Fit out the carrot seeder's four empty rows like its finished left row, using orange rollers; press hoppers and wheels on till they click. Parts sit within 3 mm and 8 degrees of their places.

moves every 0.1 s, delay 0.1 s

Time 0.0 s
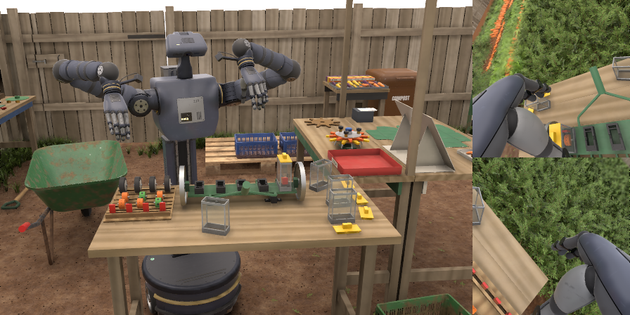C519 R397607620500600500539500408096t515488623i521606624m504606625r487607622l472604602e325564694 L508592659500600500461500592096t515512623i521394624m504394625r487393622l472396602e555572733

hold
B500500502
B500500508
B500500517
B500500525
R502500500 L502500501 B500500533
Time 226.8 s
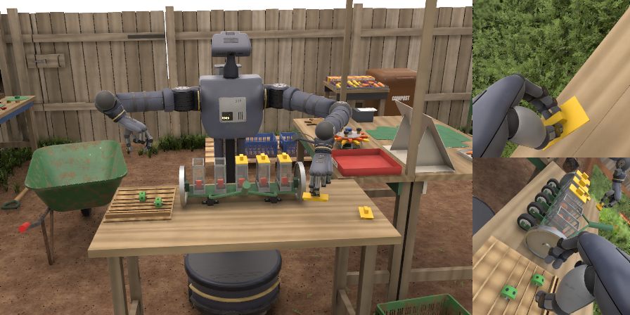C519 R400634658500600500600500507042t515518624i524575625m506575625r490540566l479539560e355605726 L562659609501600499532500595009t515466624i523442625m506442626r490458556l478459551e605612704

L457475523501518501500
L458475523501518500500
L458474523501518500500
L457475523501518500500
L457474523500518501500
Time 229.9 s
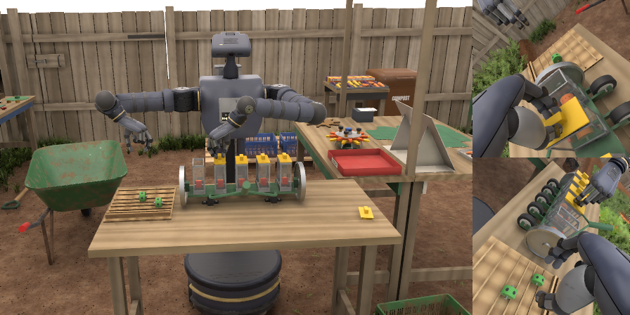C519 R400634658500600500600500507042t515518624i524575625m506575625r490540566l479539560e355605726 L478641656499600499600501503009t514466624i523442625m506442626r490457556l478458551e575609684

L500503500
hold
hold
Lt501488496i499505498m500507497
Lt500496499i500502499m500502499
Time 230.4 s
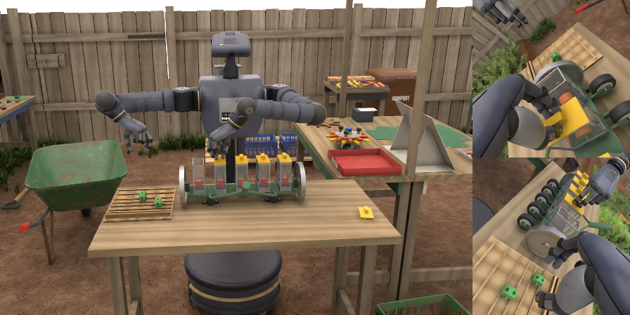C519 R400634658500600500600500507042t515518624i524575625m506575625r490540566l479539560e355605726 L478643656499600499600501503009t514466624i523442625m506442626r490457556l478458551e575609684

L500499500t500501500i500499500m500499500
Lt500502500i500498500m500498500
Lt500503500i500496500m500497500
L500499500t500504500i500496500m500496500
L500492500t501511500i500488501m500487500r500501502l501502504e498492499
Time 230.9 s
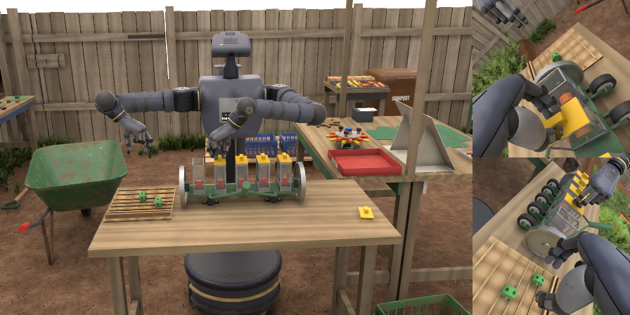C519 R400634658500600500600500507042t515518624i524575625m506575625r490540566l479539560e355605726 L478642656499600499600501503016t514470624i523439625m506440626r490457556l478458551e575609684

L501484500t501516500i500483501m500481500r500502506l500501503e501488500
L507476499500498499500i500485500r500501504l501502506
L516474497500496499500l500501503
L530482494500492500500r500500502l500500503
L543495491500488500500l500500502
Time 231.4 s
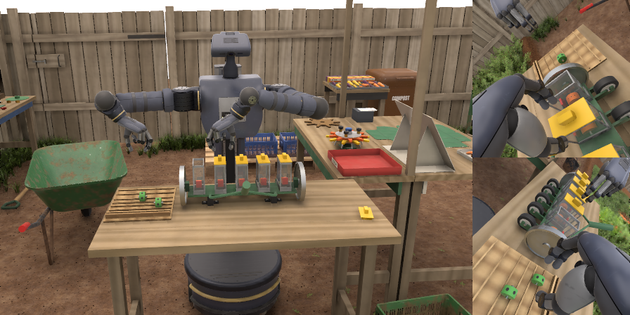C519 R399634658500600500600500507042t515518624i524575625m506575625r490540566l479539560e355605726 L483632655500600499600500507051t515486624i523421625m506420626r490459561l478460556e577603685

L550502489500486500500r500500502
L552506489501486500500r500500502e539503524
L552507489501486500500r500500502l501500501e537502526
L552507489500485500500r500500502e534503527
L552507488500485500500e530505526
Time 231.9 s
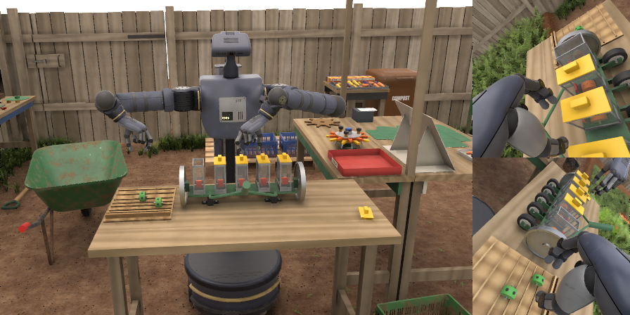C519 R400634658500600500600500507042t515518624i524575625m506575625r490540566l479539560e355605726 L511634649500600499594501534052t515487624i524420625m506420626r490459564l479460559e597604696

L552507488500486500500r500501501e527504526
L553508488500486499500r500501501e524502527
L552509489500485499500e522501526
L551510489500485500500l500501501
L550513489500486500500
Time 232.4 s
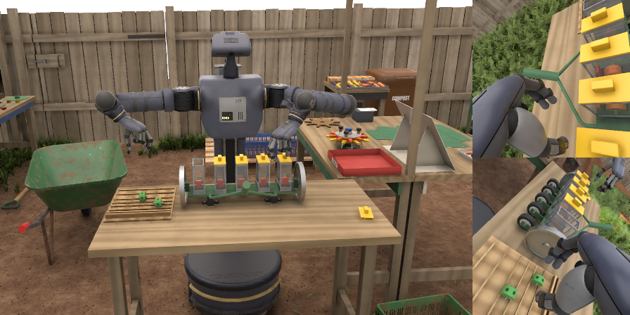C519 R400634658500600500600500507042t515518624i524575625m506575625r490540566l479539560e355605726 L539638642500600499581501559052t515487624i524420625m506420626r490460566l479460559e612606711

L550517489500486500500
L550519489500485499500
L549519489500485499500
L548520489500485500500
L548520489500485500500e507503515
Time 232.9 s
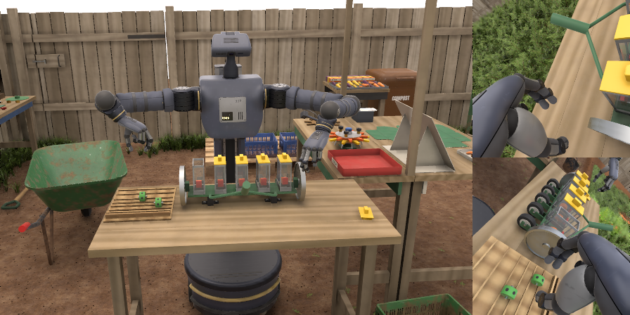C519 R400634658500600500600500507042t515518624i524575625m506575625r490540566l479539560e355605726 L569649635500600500559500580052t515487624i524420625m506420626r490460566l479461560e620610724

L549520489500486500500e505502511
L549520489500486500500e504503509
L549521490500485499500
L549519489500485499500
L548520489500486500500
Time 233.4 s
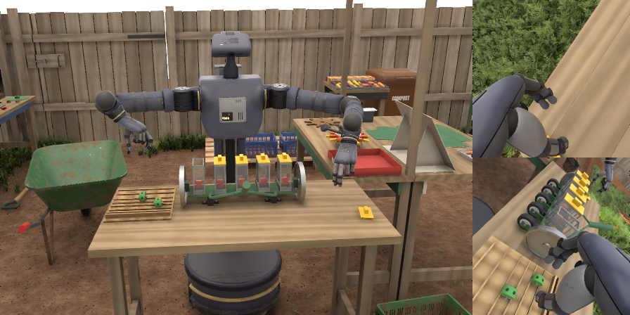C519 R400634658500600500600500507042t515518624i524575625m506575625r490540566l479539560e355605726 L593659630500600500537500593052t515487624i524420625m506420626r490460566l479461560e622612728

L546521490500486500500
L542521491500487499500
L531520493499491499500
L518518496499494499500
L508510498
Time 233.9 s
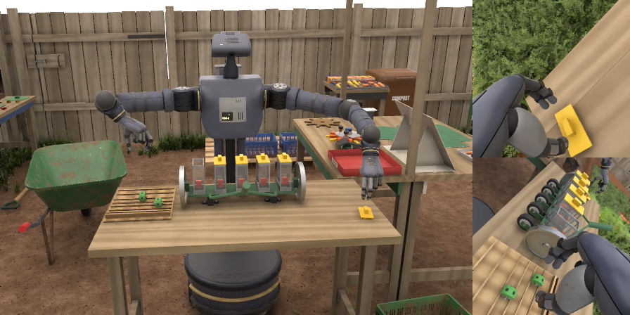C519 R400634658500600500600500507042t515518624i524575625m506575625r490540566l479539560e355605726 L615671625500600500516500599052t515487624i523420625m506420626r490460566l479461560e621615727

hold
L500500500500500500500
hold
L500502500t500496500i500504500m501505499
L500512500t500495500i500505500
L500523500t500495500i500505500m500505500e498504497
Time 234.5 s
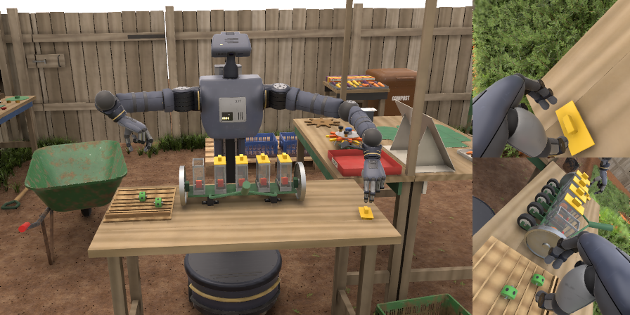C519 R400634658500600500600500507042t515518624i524575625m506575625r490540566l479539560e355605726 L616673624500600500515500599048t515485624i523422625m506423625r490460566l479461560e621617727

L500526500t500496500i500505500m500505500
L500522500t500496500i500505500
L499516500t500496500i500505500m500505500
L499508500t500496500i500505500m500505500
Lt500496500i500505500m500505500
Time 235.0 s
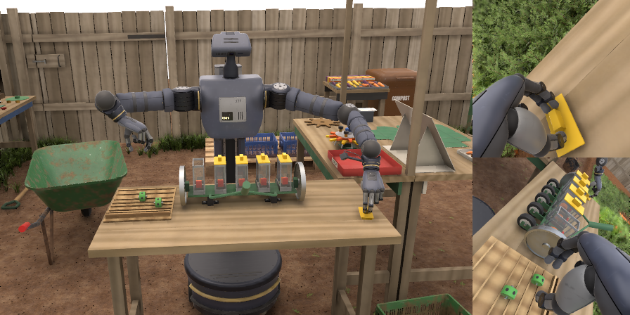C519 R400634658500600500600500507042t515518624i524575625m506575625r490540566l479539560e355605726 L616685624500600500515500599034t515478624i523430625m506430625r490460566l479461560e619620725

L501501500t500495500i500505500m500505500
L501500500t500500499i500502500m500499500
Lt500494498i500502499m500502499l500499499
Lt501487497i499504499m500505498r500500497l501500498
Lt501488498l501500497
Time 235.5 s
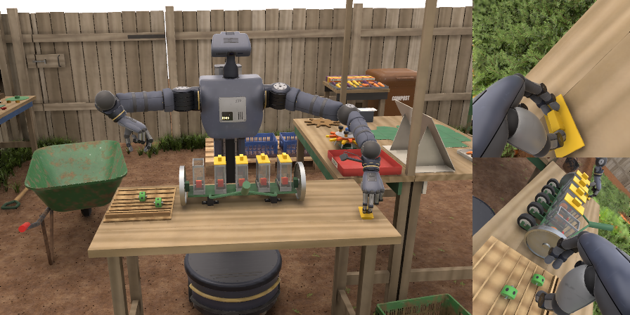C519 R400634658500600500600500507042t515518624i524575625m506575625r490540566l479539560e355605726 L616685624500600500515500599029t515477624i524433625m506432625r490460566l478461559e619620725

Li499505499r500500497l501499497
Lr500500497l501500497
Lr500500497l501500498
Lr500500497l500500498
L500499500
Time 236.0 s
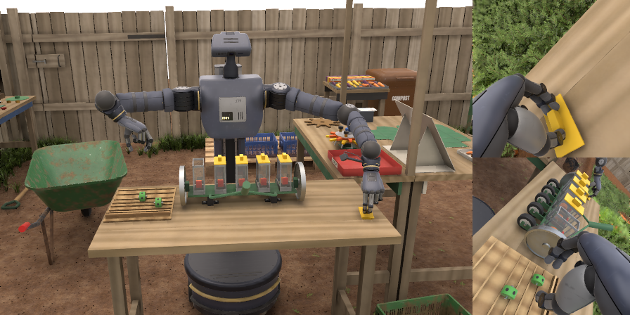C519 R400634658500600500600500507042t515518624i524575625m506575625r490540566l479539560e355605726 L616685624500600500515500599028t515475624i523433625m507433625r490460561l479461555e619620725

L499492500r500499497l500500498
L497484501
L490473502r500499498l500499498
L480466504500499500500
L468465506
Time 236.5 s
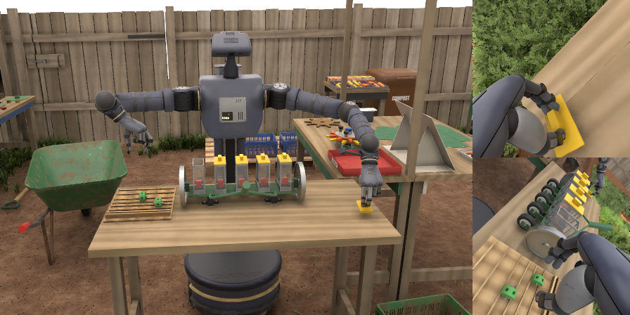C519 R400634658500600500600500507042t515518624i524575625m506575625r490540566l479539560e355605726 L613676625500600500515500599028t515475624i523433625m507433625r490459558l479460552e620618727

L460467507500498500500i500506498m499506498r499499499l500499499
L456469507t501488497i499507498
L456470508500498500500t501486497m500507498r500499499l500499499e500488497
L456470508t501485496r500498499e499487495
L456469508501498501500i499507498m500508497
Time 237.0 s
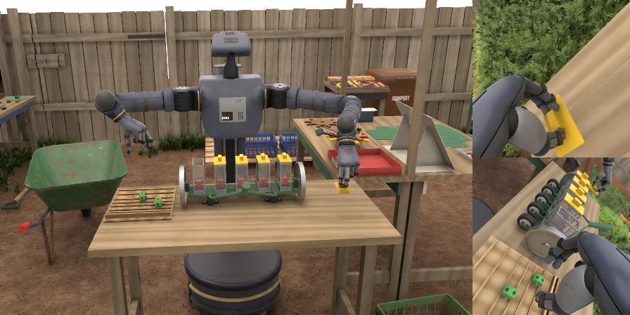C519 R400634658500600500600500507042t515518624i524575625m506575625r490540566l479539560e355605726 L588657629501600499511501599026t515475624i523434625m506433625r490458556l478458551e622610728

L456469508501498501500
L455470508500498500500
L456470508500498500500
L455470508t499487497i500503500m500510497
L454473508500499500500
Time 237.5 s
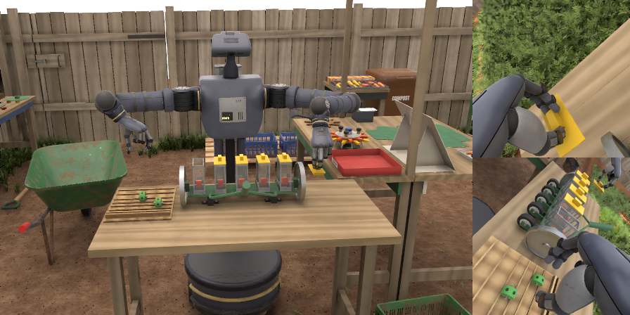C519 R400634658500600500600500507042t515518624i524575625m506575625r490540566l479539560e355605726 L567642634500600499507500600024t516473624i523437624m506432625r490457556l478458551e619606722

L452478509501498500500e484487475
L450483509501498500500e481487473
L449487509500498500500e478488472
L448491509e476490472
L447492510500499501500
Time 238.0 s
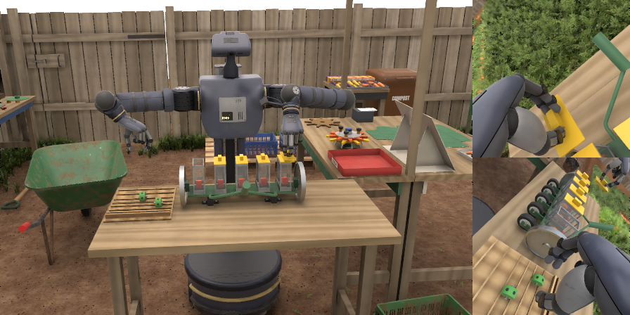C519 R400634658500600500600500507042t515518624i524575625m506575625r490540566l479539560e355605726 L540632639501600500504500600023t516473624i524438625m506432626r490457556l478458551e609600708

L447493510500498500500
L447495509500498500500t498492499i499500500m500508497
L447498509500498500500
L447499510t498492498e458490475
L447499510500498500500e454489477
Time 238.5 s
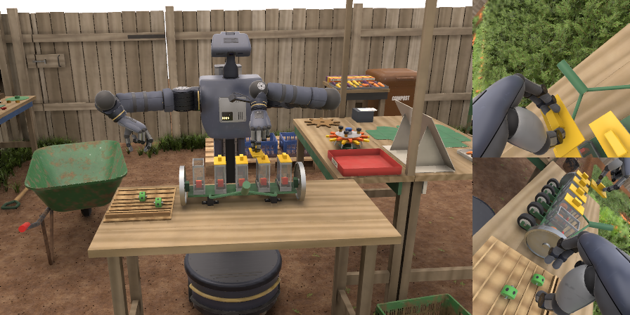C519 R400634658500600500600500507042t515518624i524575625m506575625r490540566l479539560e355605726 L510630644500600500501500600024t515474624i523437625m506432626r490457556l478458551e590596692

L447500510e454492480
L447500510500498501500e451493483
L447500510500498501500
L447502510500498500500
L448505509
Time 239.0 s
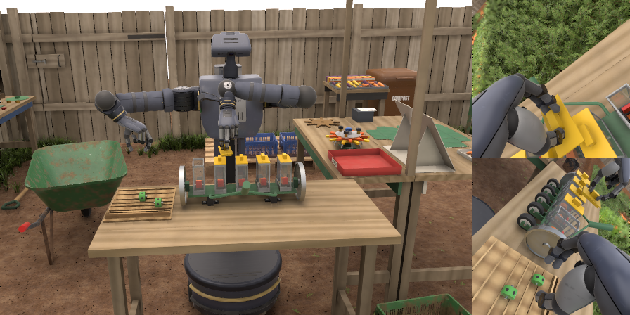C519 R400634658500600500600500507042t515518624i524575625m506575625r490540566l479539560e355605726 L478630651500600500496500600024t515474624i523437625m506432626r490457556l478458551e558591681

L451511509500499500500e452495497
L457517508500498501500e458491501
L469518506t499491498m501509497e469496502
L482516504t499489497i500501499m501509496e481506500
L493510502t499491498e491504500
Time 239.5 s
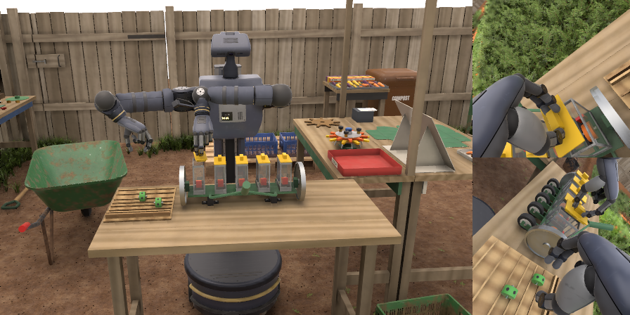C519 R399634658500600500600500507042t515518624i524575625m506575625r490540566l479539560e355605726 L458638654500600500494500600024t515474624i523437625m506432625r490457556l478458551e538590680

L499504500500500500500i500500499m500508497e497502500
hold
hold
hold
hold
L500499500500501500500
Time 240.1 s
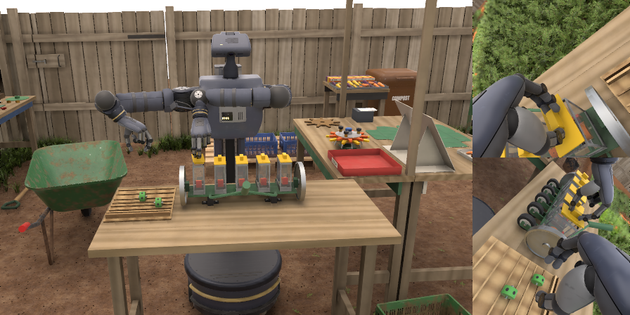C519 R400634658500600500600500507042t515518624i524575625m506575625r490540566l479539560e355605726 L457639654500600500494500600024t515474624i524437624m507432625r490457556l478458551e537590680

L500499501500504500500
L499500501500507500500
L499500501500508499500
L500501501500506499500
L500502501
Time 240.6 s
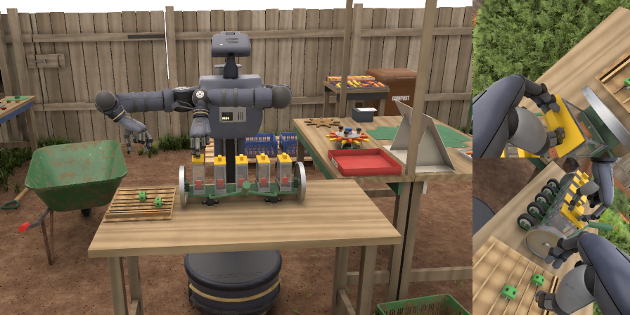C519 R400634658500600500600500507042t515518624i524575625m506575625r490540566l479539560e355605726 L457639655501600500504500600024t515474624i524437624m507432625r490457556l478458551e539591680

L500504500
L500504500
L500504500i500499501m500509497
L500505501
L500505501
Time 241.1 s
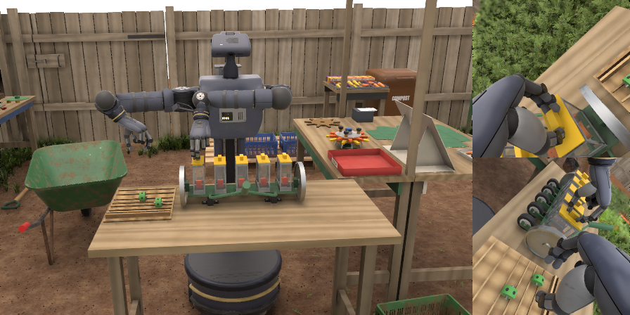C519 R400634658500600500600500507042t515518624i524575625m506575625r490540566l479539560e355605726 L457641655501600500505500600025t515474624i524437624m507432625r490457556l478458551e539592680

L500505500
L500504499
hold
Lt499490498i499501500
L500501500t499489497m499510496
Lt500487497i499502499
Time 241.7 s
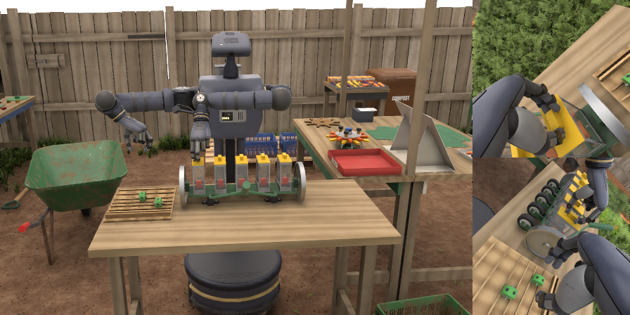C519 R400634658500600500600500507042t515518624i524575625m506575625r490540566l479539560e355605726 L457643655501600500505500600025t515474624i523437625m507433625r490457556l478458551e539593680

Lt500493499i500501500m500505499
L501500500t500501500i501500500m501500500
Lt500502500i500498500m501498500
Lt500503500i500496500m500497500
L500500500t500503500i500495500m500496500
Lt500507500i500489501m500493500r500501502l500501501
L500496500t500515500i500482501m500486500r500503503l501503503
L500489500t500522500i500476500m500479500r500501505l501502505
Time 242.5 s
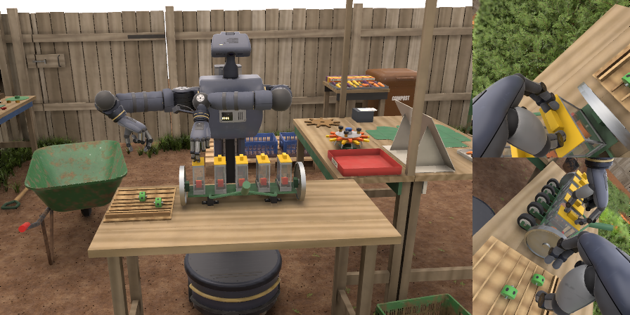C519 R400634658500600500600500507042t515518624i524575625m506575625r490540566l479539560e355605726 L457643655501600500505500600035t515479624i524430625m507427625r490457556l478459551e539593680

L502479501i500482500r500501503
L505470503r500499505l500500502e505478504
L512465506r500501505l500500502e512467507
L521466509e521468508
L529469512r500500502
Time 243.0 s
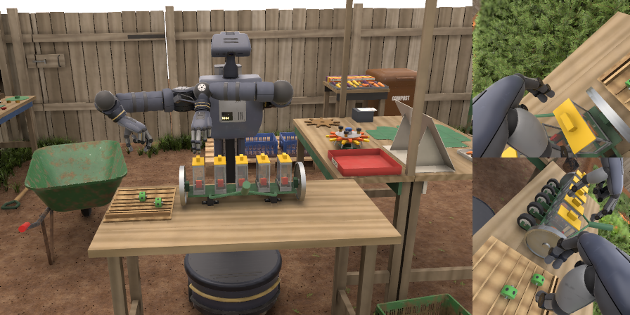C519 R400634658500600500600500507042t515518624i524575625m506575625r490540566l479539560e355605726 L460629656501600500505500600080t515501624i524406626m507406625r490459564l478461557e544580683

L533471514500500501500r500500501l501500502
L534472515
L534473515
L530477514l500500501
L524481511e523488510
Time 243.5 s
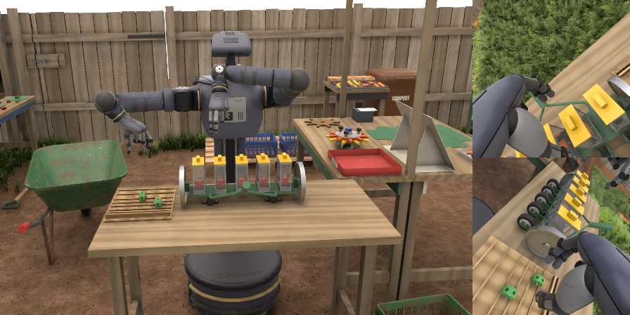C519 R400634658500600500600500507042t515518624i524575625m506575625r490540566l479539560e355605726 L478613664500600499505501600080t515501624i524406626m507406625r490460566l479461559e562574687

L515488507e515486510
L506495503
hold
hold
hold
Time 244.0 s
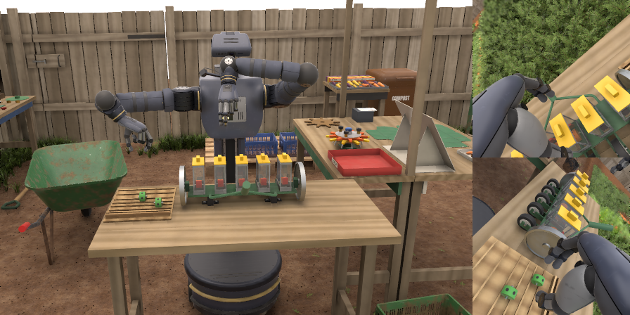C519 R400634658500600500600500507042t515518624i524575625m506575625r490540566l479539560e355605726 L484609667500600500505500600080t515501624i524406626m507406625r490460566l479461559e566570689

hold
hold
hold
hold
hold
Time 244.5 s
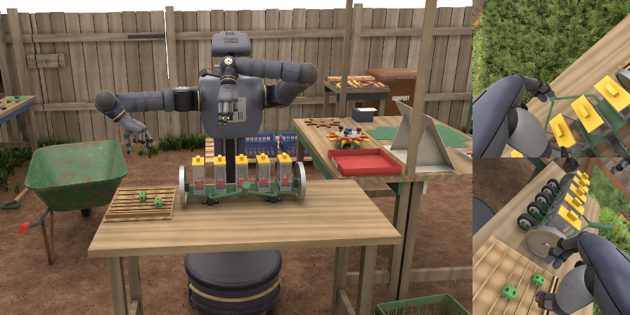C519 R400634658500600500600500507042t515518624i524575625m506575625r490540566l479539560e355605726 L484609667500600500505500600080t515501624i524406626m507406625r490460566l479461559e566570689

hold
hold
hold
hold
hold
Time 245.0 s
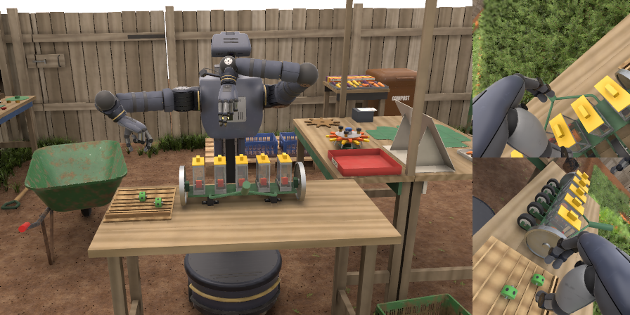C519 R400634658500600500600500507042t515518624i524575625m506575625r490540566l479539560e355605726 L484609667500600500505500600080t515501624i524406626m507406625r490460566l479461559e566570689

done
